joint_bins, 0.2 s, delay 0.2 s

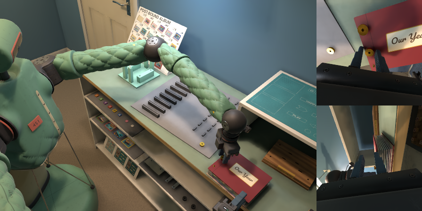R joints 102 41 -123 81 -117 -31 121, 1029 -173 880, 58 81 1, 9 -5 -99, 26. L joints 106 14 -109 66 -70 83 72, 959 -2 878, -1 0 -100, 41 -91 0, 30. Torso joints 461. Base. Camera 822 -704 1758, -14 73 -67, 98 20 1

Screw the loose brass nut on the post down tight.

128 128 128 128 128 128 128 60 132 127 121 128 134 124 208 70 128 128 128 128
